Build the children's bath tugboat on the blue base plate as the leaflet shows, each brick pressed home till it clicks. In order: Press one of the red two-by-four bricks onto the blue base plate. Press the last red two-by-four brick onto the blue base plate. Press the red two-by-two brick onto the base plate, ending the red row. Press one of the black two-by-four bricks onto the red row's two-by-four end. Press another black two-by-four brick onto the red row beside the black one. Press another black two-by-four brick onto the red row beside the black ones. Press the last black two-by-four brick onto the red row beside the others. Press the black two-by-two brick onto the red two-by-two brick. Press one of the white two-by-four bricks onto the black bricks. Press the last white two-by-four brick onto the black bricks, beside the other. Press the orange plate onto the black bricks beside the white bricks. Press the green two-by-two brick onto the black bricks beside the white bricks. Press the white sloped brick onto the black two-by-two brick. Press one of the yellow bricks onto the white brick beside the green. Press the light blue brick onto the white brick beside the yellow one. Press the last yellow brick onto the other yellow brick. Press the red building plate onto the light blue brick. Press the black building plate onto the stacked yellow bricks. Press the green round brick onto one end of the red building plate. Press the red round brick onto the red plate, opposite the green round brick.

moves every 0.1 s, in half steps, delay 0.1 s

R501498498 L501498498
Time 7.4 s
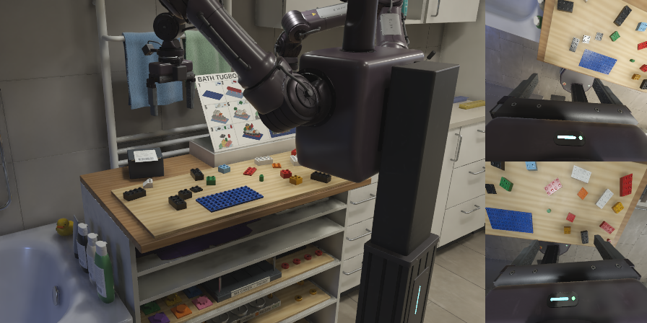C521 R538596618500600500569500572110e611508615 L455577548500600500569500572110e473499474

R501494498 L501494498
R501482498e496484500 L503482499e499484506
R502466496e496466500 L503466497e498468506
R503452497e496456500 L502452496e500458504
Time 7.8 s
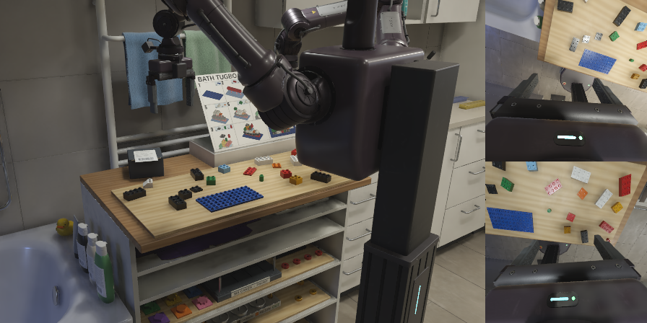C521 R537593618500600500569500572110e611507615 L455574548500600500569500572110e473498474

R503448497e496456498 L502448496e502456505
R501454498e494458499 L501454498e501458507
R501458498e493458501 L501458498e499460506
R501460498e493460501 L501460498e499460506
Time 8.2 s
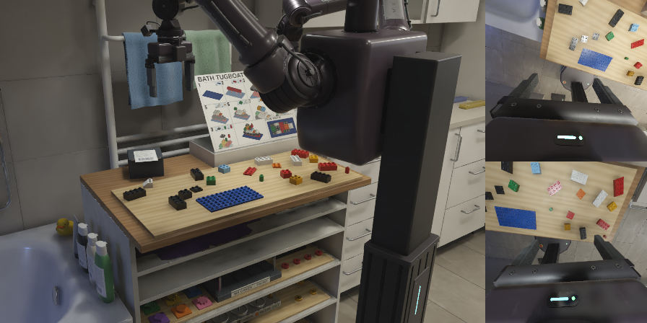C521 R538582618500600500569500572110e611497615 L455564548500600500570500572110e473488474

R501458498e496460500 L503460499e499460506
R501460498e496460500 L503460497e498462506
R503466497e495462502 L502466496e496464505
R503478497e493470506 L502478496e493470506
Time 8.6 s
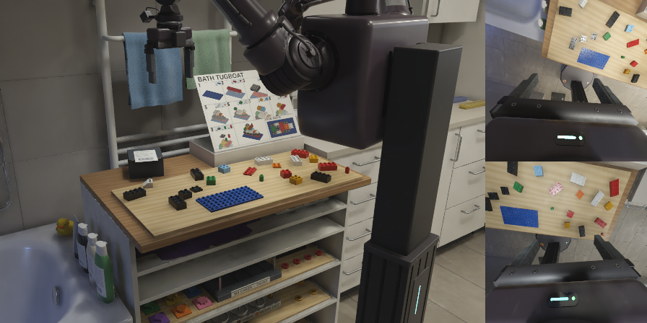C521 R537574618500600500569500572110e611488615 L455555548500600500570500572110e473479474

hold
hold
hold
hold
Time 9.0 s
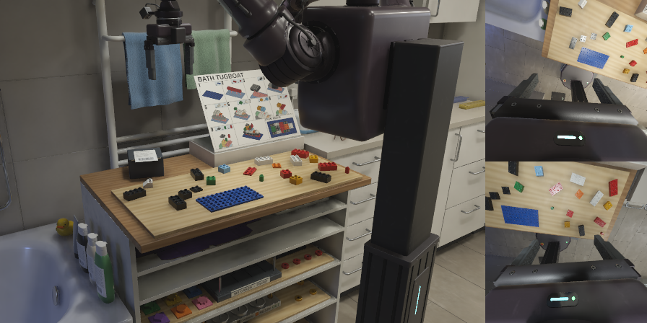C521 R538572618500600500569500572110e611485616 L455553548500600500569500572110e472476474

hold
B500501503
B501505512
R499498497 B501511525
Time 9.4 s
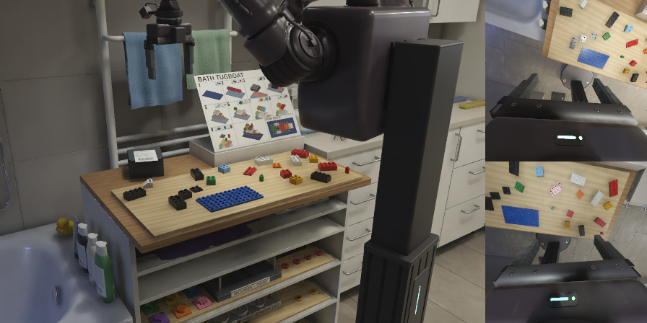C521 R537572618500600500569500572110e611485615 L455553547500600500569500572110e472476473

B502516539
B502521552
B503525562
B503528568
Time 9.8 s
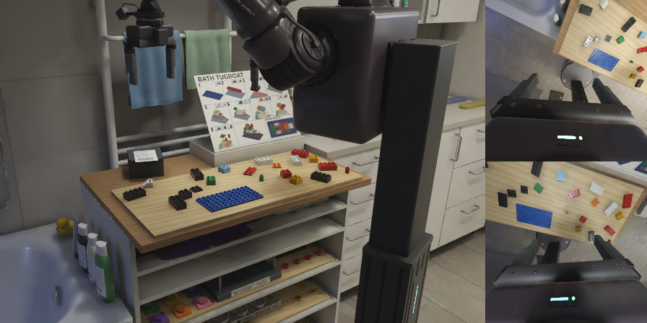C521 R516572607500600500559500581110e593485614 L444553526500600500559500581110e471476458

L503498497 B503530571
B502530572
B502529571
B502527566
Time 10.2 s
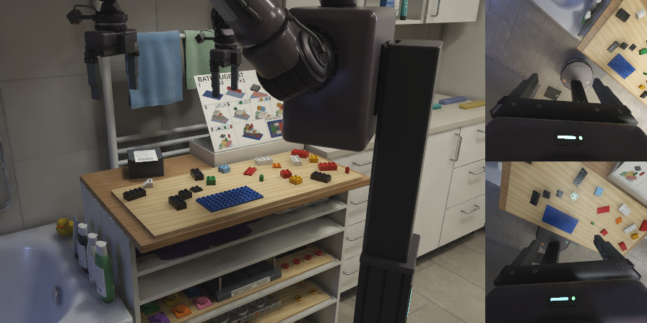C521 R485572582500600500540500592110e560485607 L432553488500600500540500592110e474476428

B503524558
B502519548
B502515536
B501509522
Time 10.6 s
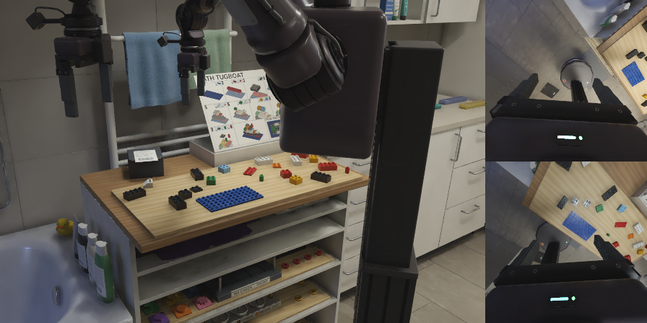C521 R466572559500600500524500597110e534485595 L430554456500600501524499597110e482476403

hold
hold
hold
hold
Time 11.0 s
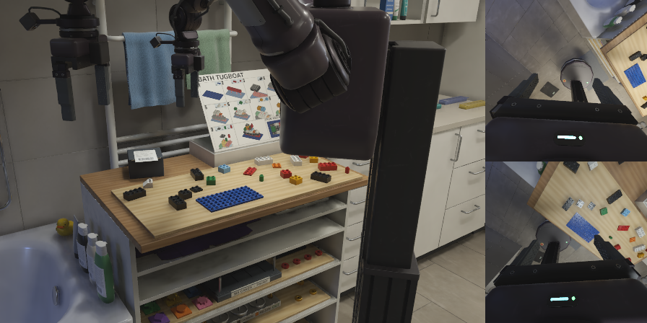C521 R464572556500600500522500598110e528485592 L430553453500600500522500598110e484475399

hold
hold
hold
hold
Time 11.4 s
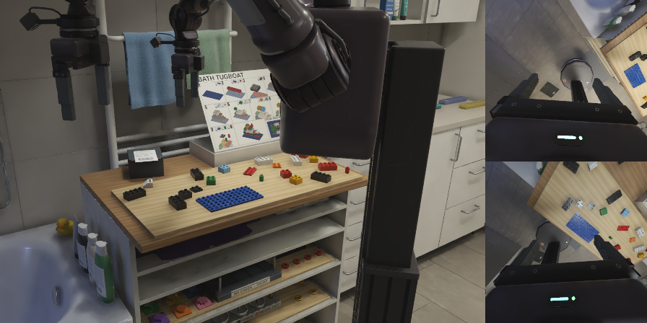C521 R464572556500600500522500598110e528485592 L430553453500600500522500598110e484476399

hold
hold
R502500501
R502504501
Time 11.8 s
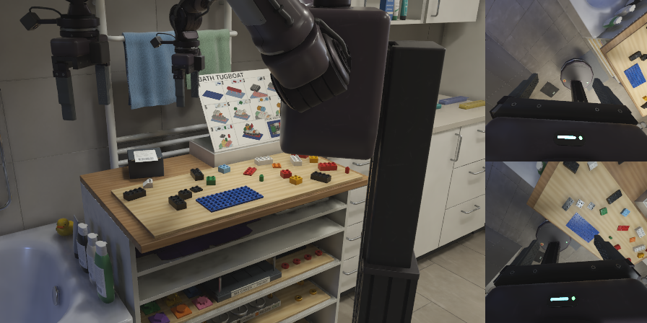C521 R464572556500600500522500598110e528485592 L430553453500600500522500598110e484476399

R502508505498498499500
R502516510496498498500e497502501
R502522516496498498500e498500499
R502528520496498498500e497502501
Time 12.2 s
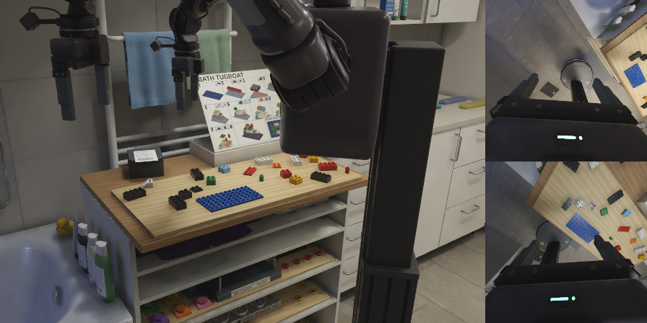C521 R464575558501600498521502598110e528485593 L430553453500600500522500598110e484475399

R502536525494498499500e498506504
R504542532494496499500e500506504
R508548538494496499500e501508507
R512552542492496499500e501510507
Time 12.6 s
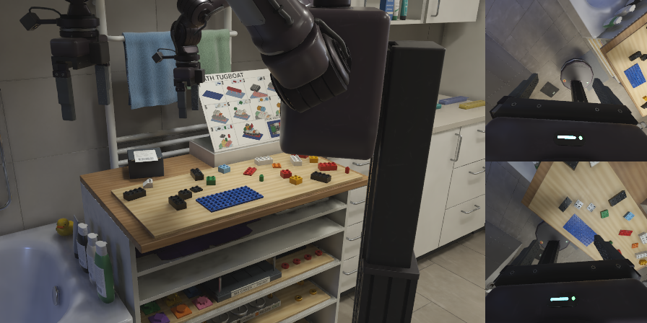C521 R464584564502600494518506598110e529486594 L430553453500600500522500598110e484476399

R517558546491496501500e503510508
R521562553491496501500e505510509
R528564558493498501500e504510511
R534568563492498503500e506512511
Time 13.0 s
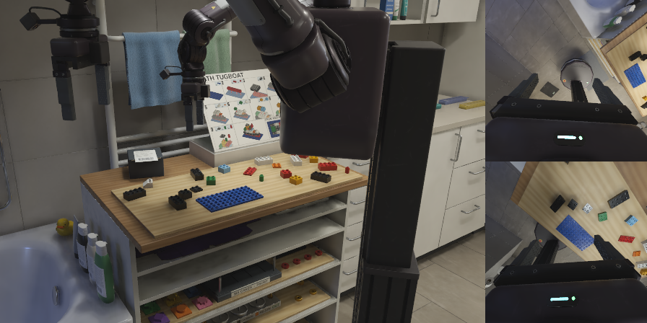C521 R468597575503599487516512598110e531488596 L430553453500600500522500598110e484476399

R543570566494498504500e507512509
R552570570496496505500e509514510
R563568571496496505500e508514512
R573566573496498505500e508514512
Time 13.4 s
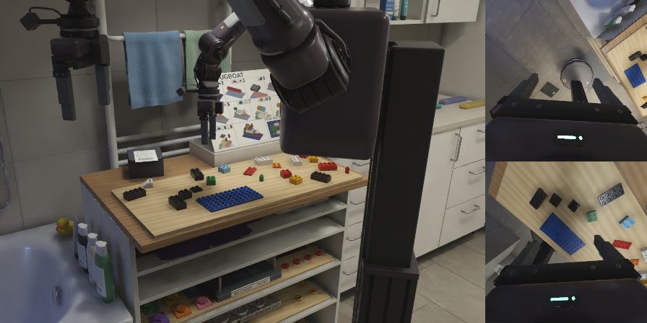C521 R478613591501598482513518598110e534491598 L430553453500600500522500598110e484476399

R581564574499498506500e510514511
R591560572502496505500e510516511
R601554569502496505500e512516512
R607548565504496506500e513514510
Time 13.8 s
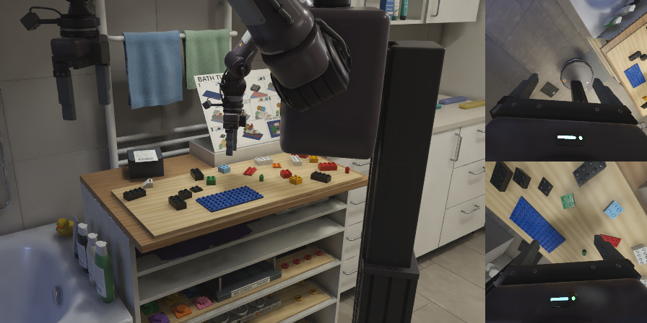C521 R496627607498598481509519598110e537494601 L430553453500600500522500598110e484476399

R615542562505496504500e513514510
R619534558507496503500e513516510
R623526553508494501500e516512509
R623518548508494501500e516512509 L502500496
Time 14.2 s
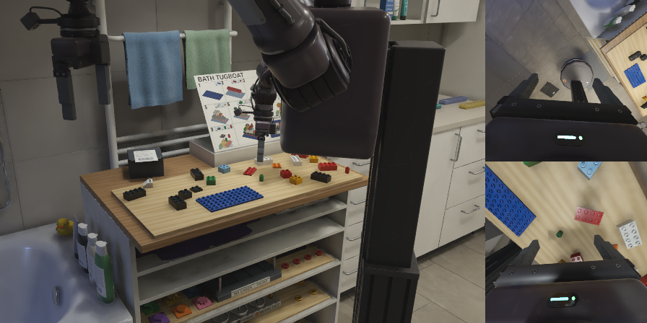C521 R521636621495599484505516599110e540496603 L430553453500600500522500598110e484476399

R623510542508494501500e512512507
R622502535509492499500e515510506
R616496528509492499500e515508504
R609492521509492499500e513508506
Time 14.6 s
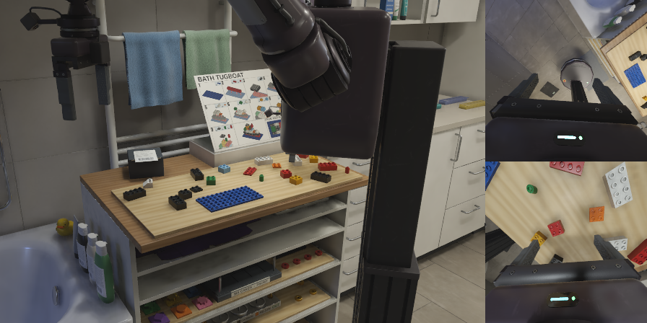C521 R548638630496599490500510600110e544499605 L430553453500600500522500598110e484476399

R603488518507492499500e511508505
R596482515508492497500
R587482509508492497500
R576482506505492498500
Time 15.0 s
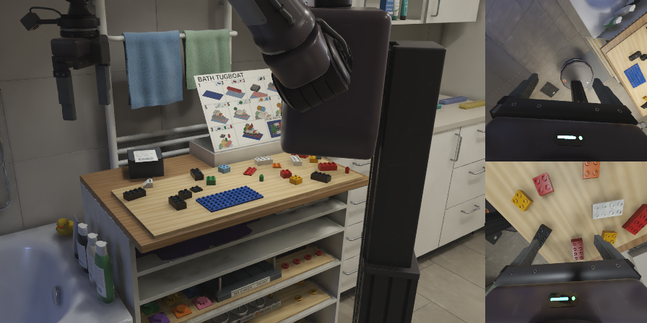C521 R569636634498600496493504600110e547500606 L430553453500600500522500598110e484476399

R566482504505494498500
R556482502505494498500
R544484499503496497500
R532486501503496499500
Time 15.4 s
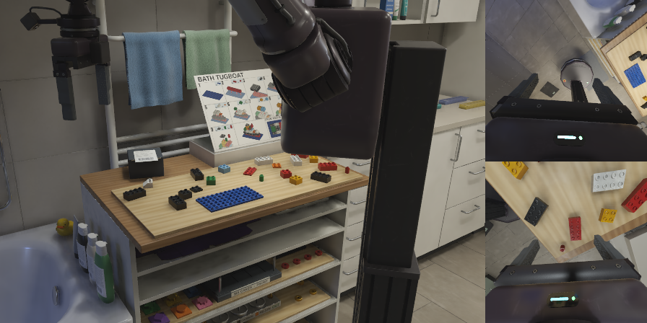C521 R583632635499600499488501599110e549501606 L430553453500600500522500598110e484476399

R522490499
hold
R503498497501500498500
hold
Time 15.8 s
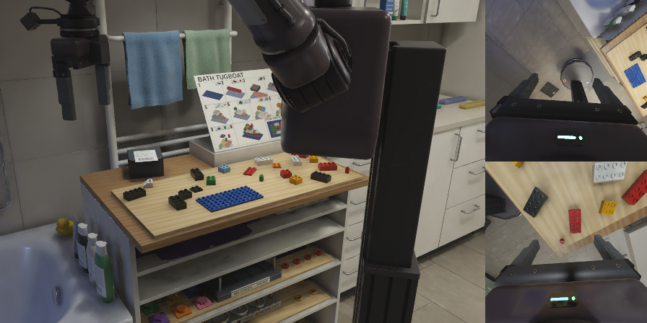C521 R587631635500600500487500599110e550501606 L430553453500600500522500598110e484476399

R501498498500500500500
hold
R500502500500500500460
R492510508500500500460
R483522514499500502460
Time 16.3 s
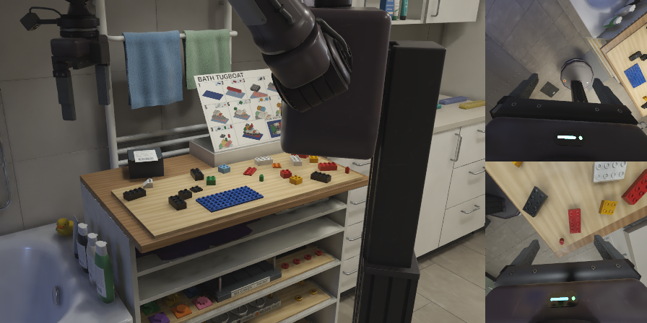C521 R587631636500600500487500599110e550501606 L430553453500600500522500598110e484476399

R477538523
R477548523502498501460
R487542514503498499460
R496526505500500500470
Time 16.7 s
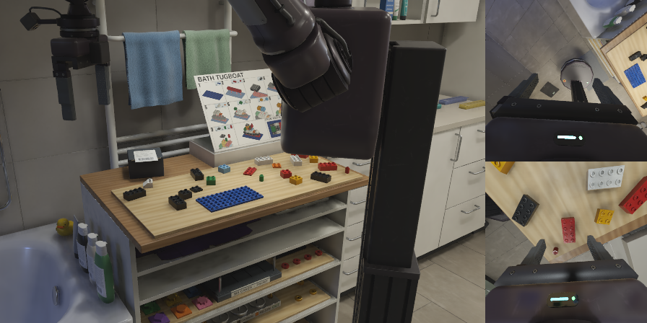C521 R582639640499600500486500599076e553506608 L430553453500600500522500598110e484476399

R499510497
hold
R502498496
hold
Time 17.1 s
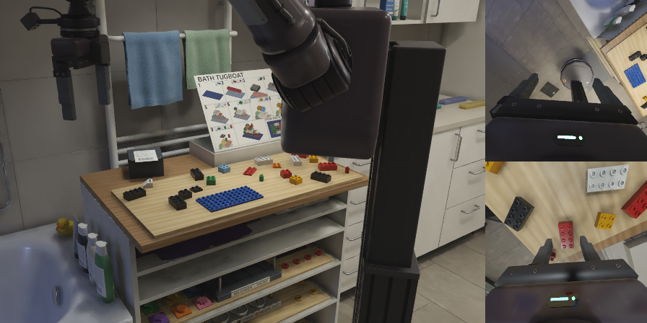C521 R581643641499600499486501599047e554509609 L430553453500600500522500598110e484476399

hold
hold
hold
hold
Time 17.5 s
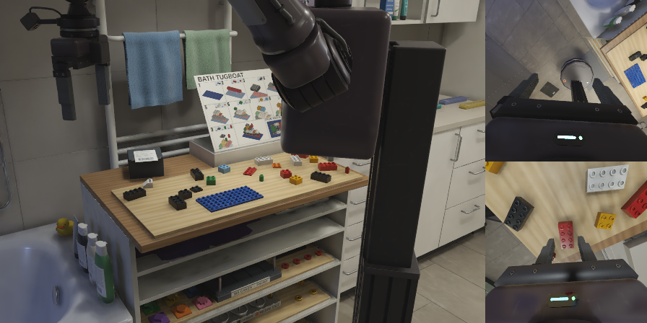C521 R581643641499600499486500599046e554509609 L430553453500600500522500598110e484476399

hold
hold
R502496496
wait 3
R503516499
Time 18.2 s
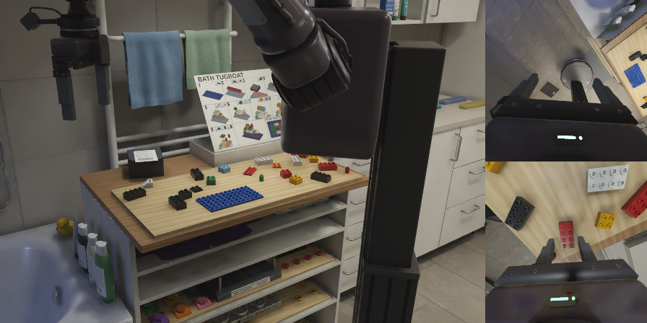C521 R581642641499600500486500599046e554509609 L430553453500600500522500598110e484476399

R503532499503500499500
R503540499
R501536498
R501520498500500500500
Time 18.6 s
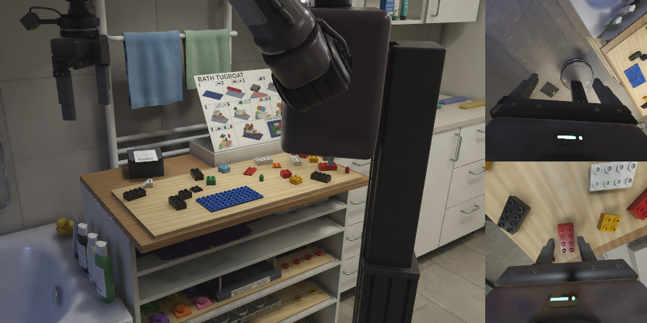C521 R581648641500600500486500599046e556513610 L430553453500600500522500598110e484476399

R501504498
hold
hold
R503498499500500500460
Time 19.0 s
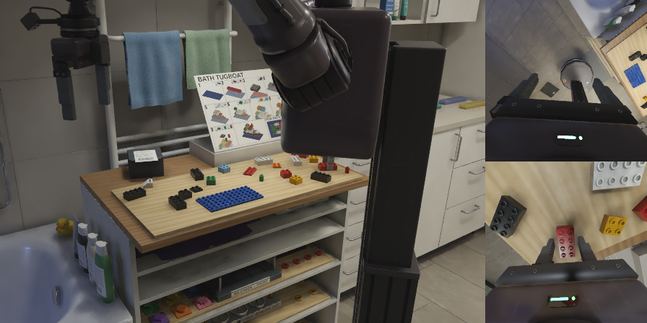C521 R581651641500600500486500599046e558515610 L430553453500600500522500598110e484476399

R503498499500500500460
R501498498500500500460
hold
R501498498500500500460
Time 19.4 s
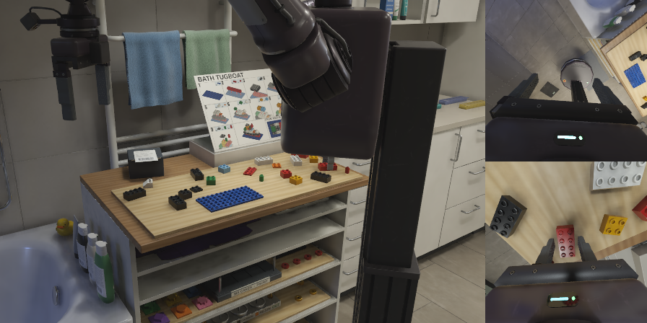C521 R581651641500600500486500599044e558515610 L430553453500600500522500598110e484476399

R502498496500500500469
R502496496
R502482496
R496468494e477478497
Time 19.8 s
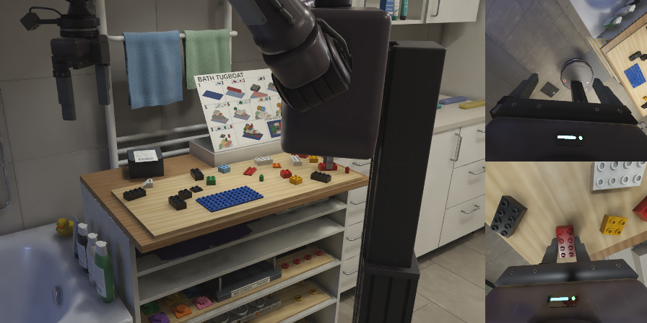C521 R581651641500600500486500599031e557515610 L430553453500600500522500598110e484476399

R476458479500496500500
R452456460500492500500
R432462445500488500500
R425470437500488500500
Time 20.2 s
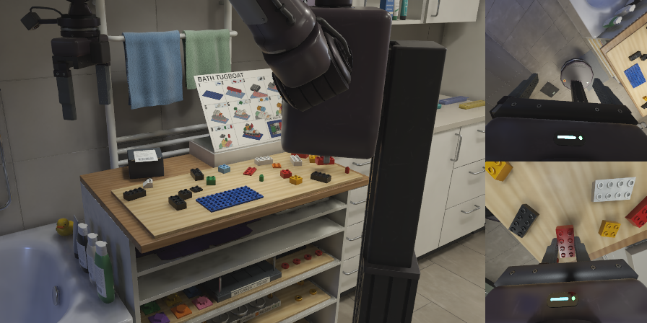C521 R576643637500600500483500599031e551507608 L430553453500600500522500598110e484476399

R423480436499488502500
R423486436499486502500
R421488436500486500500e463472480
R421490436498486499500e460476481
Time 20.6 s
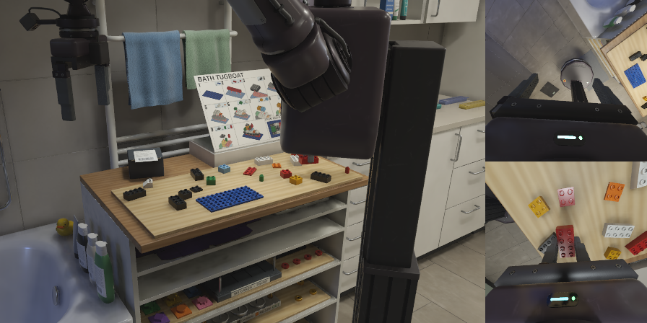C521 R558639623500600500474499596031e544497604 L430553453500600500522500598110e484476399

R422492434498486499500
R419494435500486500500
R419496435500486500500
R422498434499486502500
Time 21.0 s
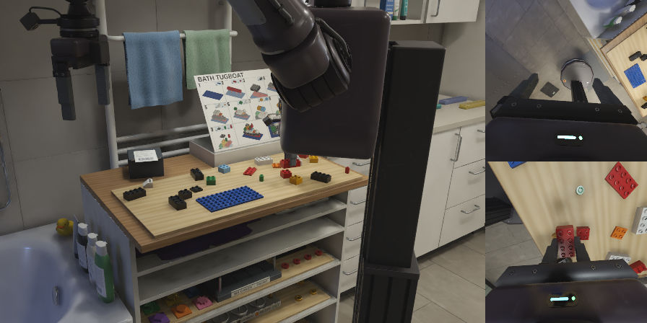C521 R540637610500600500463500593031e537492600 L430553453500600500522500598110e484476399

R421500436499486502500e497506503
R421500436500486500500e495514507
R419502435500486500500e478520506
R421506436500486500500e462526503
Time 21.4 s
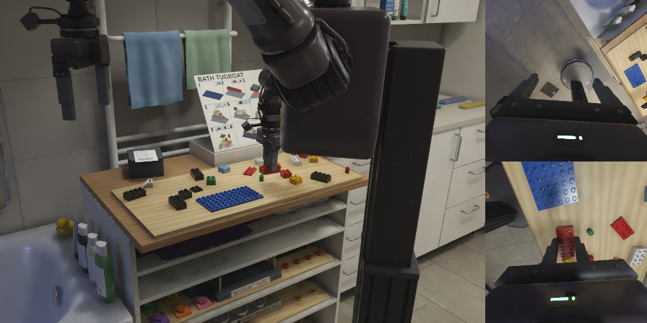C521 R523637596500600500454500589031e535493600 L430553453500600500522500598110e484476399

R425510437500488500500e457534503
R432514445500490500500e471544512
R454518461499494502500e476542509
R475518478499496502500e477530503
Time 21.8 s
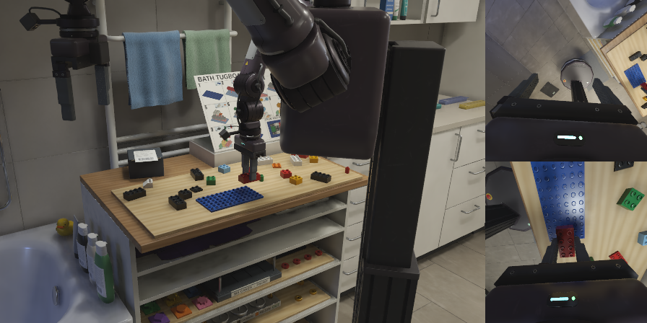C521 R508639584501600500446500584031e527500602 L430553453500600500522500598110e484476399

R491510490e483516499
Re492506499
R501498498
hold
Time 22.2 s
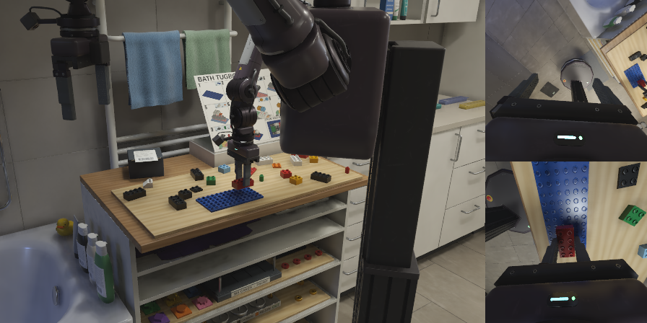C521 R502642580500600500444500583031e524504602 L430553453500600500522500598110e484476399

R501500498
R502512501
R505524504
R506524502
R502518501
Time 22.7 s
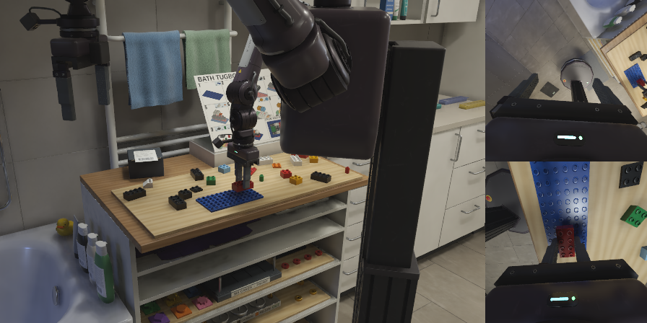C521 R503645580500600500444500583031e523506602 L430553453500600500522500598110e484476399

R501512498502500501500
R503508499
R502502496
R502502496
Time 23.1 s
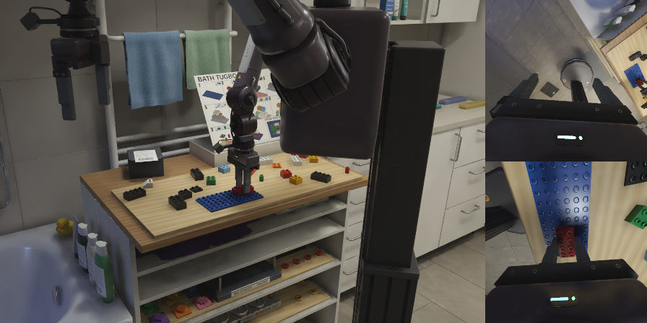C521 R503649581500600500444500583031e522509603 L430553453500600500522500598110e484476399

R501502498
R499500502
R499500497
R500500496
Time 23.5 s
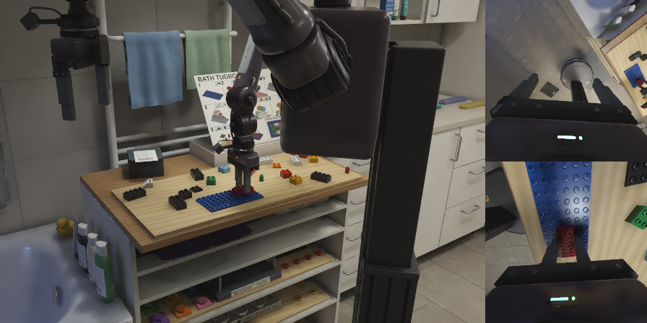C521 R503649580500600500444500583031e522510603 L430553453500600500522500598110e484476399

R499500497
R498500499
R498506499
R501514498
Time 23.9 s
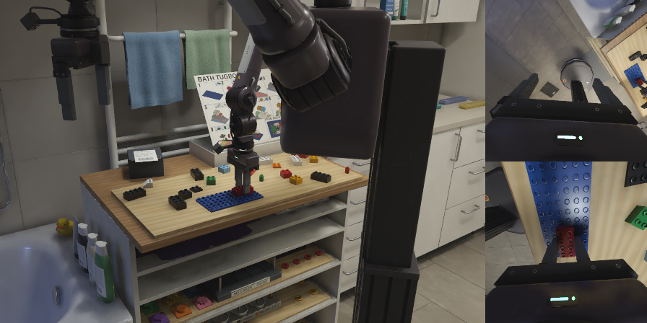C521 R502649580500600500444500583031e521510603 L430553453500600500522500598110e484476399

R503522499
R504524500
R504512500
R504502500
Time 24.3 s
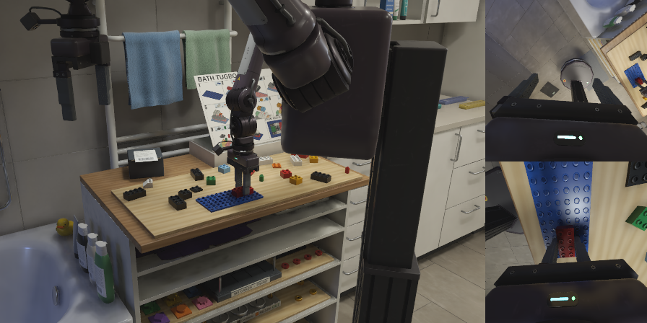C521 R502650580500600501444499583031e521511603 L430553453500600500522500598110e484475399

R504500500
hold
hold
hold
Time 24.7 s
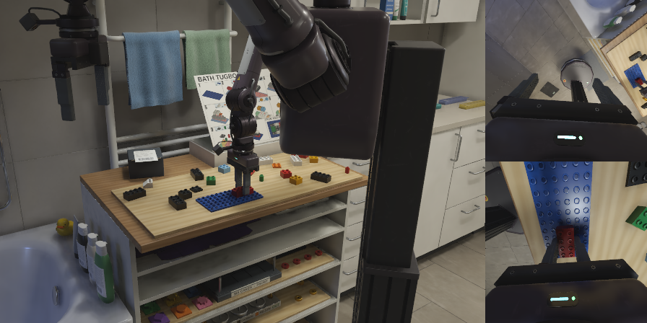C521 R502650580500600501444499583031e522511603 L430553453500600500522500598110e484476399

R503500499498500499516
hold
hold
hold
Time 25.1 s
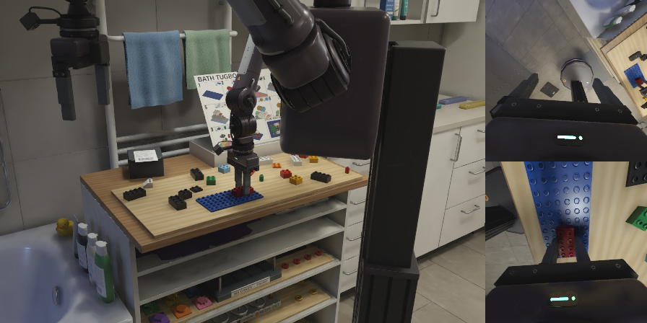C521 R502650580500600500444500583031e521511603 L430553453500600500522500598110e484476399

hold
hold
R501496498
R501486498
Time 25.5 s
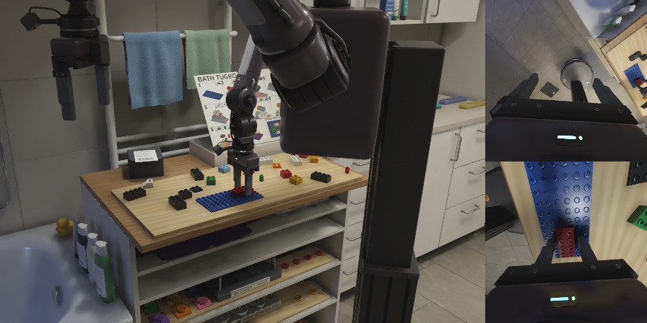C521 R503650580500600500444500583047e522511603 L430553453500600500522500598110e484476399

R503472499
R508454508502504501500e523460497
R514444519502508501500e537450496
R523448532500512500500e549452497
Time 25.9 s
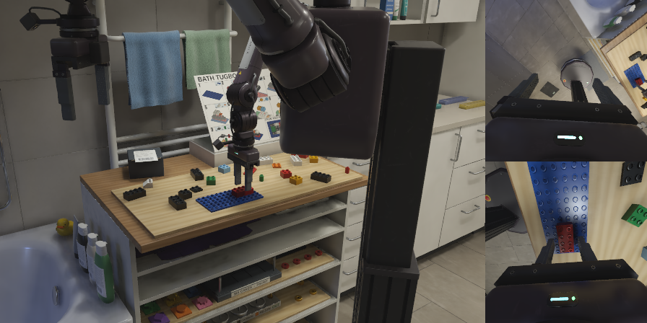C521 R503644581500600500445500583047e525506603 L430553453500600500522500598110e484475399

R530462541500512500500e549462497
R525480537500510500500e531478498
R518496525500506500500
R510500513
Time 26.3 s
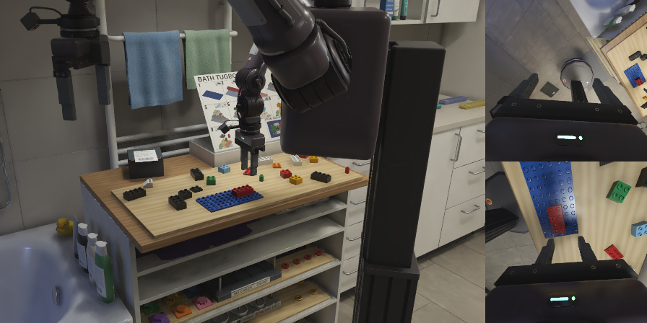C521 R508636589500600500452500588047e535497602 L430553453500600500522500598110e484476399

hold
hold
hold
R503498497500502500500
